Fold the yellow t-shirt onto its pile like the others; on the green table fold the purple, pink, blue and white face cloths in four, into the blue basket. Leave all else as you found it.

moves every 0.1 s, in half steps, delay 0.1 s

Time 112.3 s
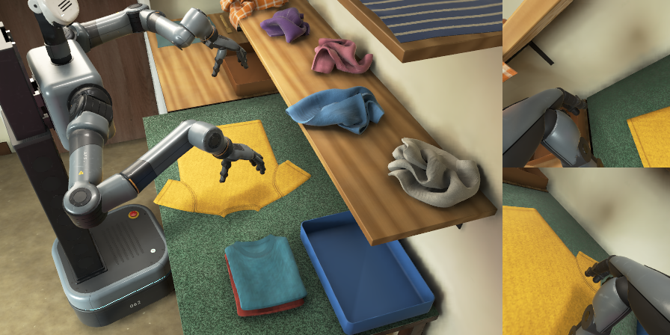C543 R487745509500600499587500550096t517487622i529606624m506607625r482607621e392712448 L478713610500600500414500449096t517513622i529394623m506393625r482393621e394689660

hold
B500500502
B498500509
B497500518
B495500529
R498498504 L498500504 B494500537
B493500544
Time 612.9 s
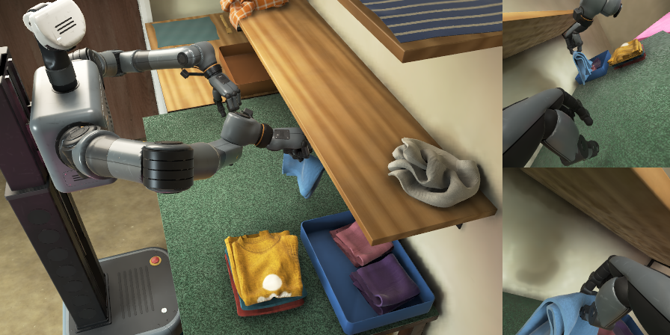C543 R534714494545588513589456490000t510533622i524552624m506545563r486543556e457648413 L477734571509597480427521565014t517474624i525433625m506456575r487460567e373714623

hold
R500498494
R505500487
R506500479
R508498471501500498500
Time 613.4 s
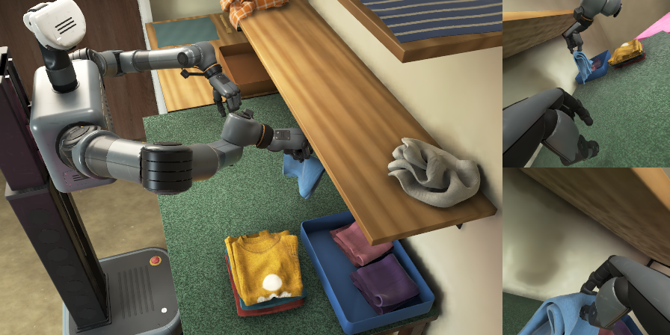C543 R534714493545588513589456490000t510533622i524552624m506545563r486543556e457648411 L476734571510597480427521565014t517474624i525433625m506456575r487460567e373714623

R508496464
R510498459501500498500
R513498453
R515498448502500496500
R516496444
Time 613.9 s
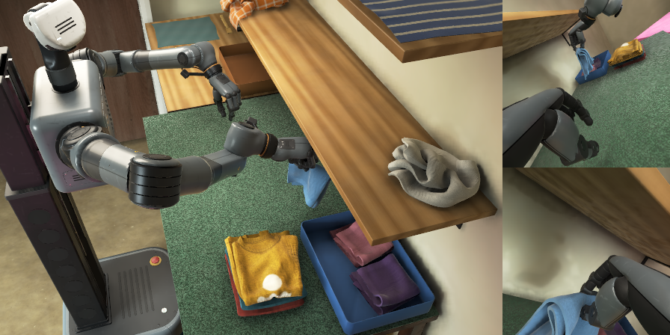C543 R537713482546588513589455490000t510533622i524552624m506545563r486543556e451650404 L476734571510597480427521565014t517474624i525433625m506456575r487460567e373714623

R516498444
R516498446501500498500
R516500446
R516500444
R518498445502502501500
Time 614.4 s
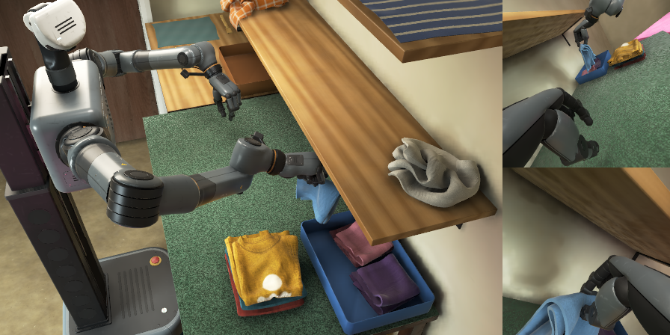C543 R541713467548587514588453490000t510533622i524552624m506545563r486543556e443653396 L476734571510597480427521565014t517474624i525433625m506456575r487460567e373714623

R516500446
R516500446
R516500446
R516500444
R516500444
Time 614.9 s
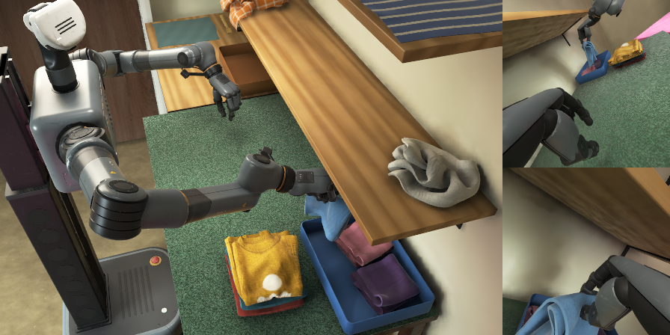C543 R546713452548587514588453490000t510533622i524552624m506545563r486543556e436655392 L476734571510597480427521565014t517474624i525433625m506456575r487460567e373714623

R517498447
R516500444
R516500446499500502500
R516500446
R516502444499500502500
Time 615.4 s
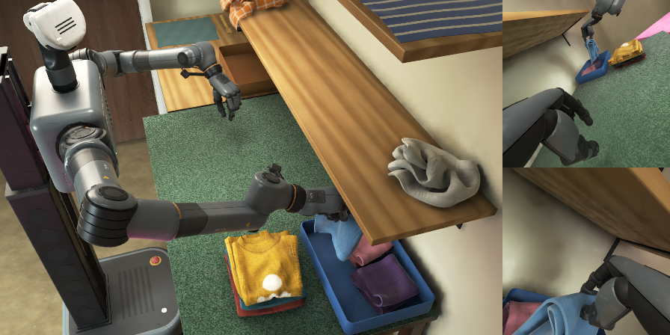C543 R550713436547587514588454490000t510533622i524552624m506545563r486543556e432656389 L476734571510597480427521565014t517474624i525433625m506456575r487460567e373714623

R518502445498500504500
R517502447498500504500
R517506448498500504500
R515508448500502506500
R514510454500502506500
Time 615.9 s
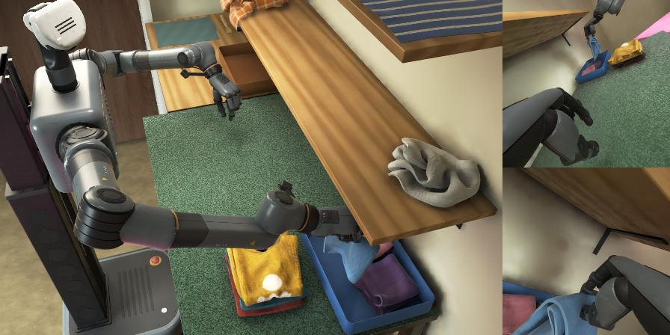C543 R555715421544589513590457491000t510533622i524552624m506545563r486543556e431657389 L476734571510597480427521565014t517474624i525433625m506456575r487460567e373714623

R513512462498500506500
R509516473496500509500
R507516483496500509500
R504514491497500507500
R502512494498502506500
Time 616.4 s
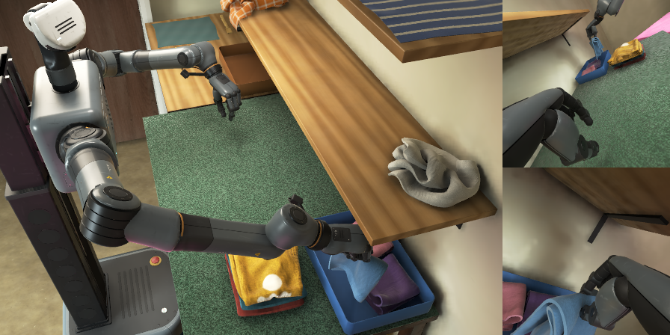C543 R558718411537592511593463491000t510533623i524552624m506545563r486543556e433656390 L476734571510597480427521565014t517474624i525433625m506456575r487460567e373714623

R501506498
R500504500499500502500
hold
hold
hold
